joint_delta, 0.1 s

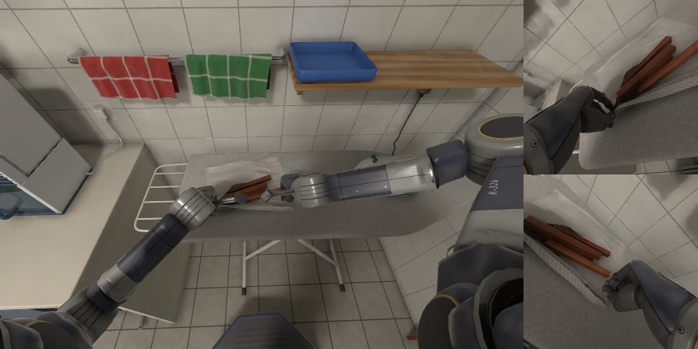R joints 35 90 -121 107 -144 55 -86, 480 -112 916, 0 0 -100, 100 10 0, 0, tips 15 53 117, 24 55 127, 4 44 118, -13 57 122, -28 59 110. L joints 48 32 -86 112 3 -90 54, 452 123 916, 0 0 -100, -99 -16 1, 0, tips 17 -55 121, 21 -68 125, 5 -40 122, -13 -53 122, -28 -55 109. Torso joints 637. Base. Camera 110 -5 1493, 64 -4 -77, -7 -100 0

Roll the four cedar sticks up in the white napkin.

R502498501504490498504537t496466504i501519503m497527507r501513499l500515499 L499508506500511509487500t501484490i499512497m500501500r500500500l500500500 B500500500
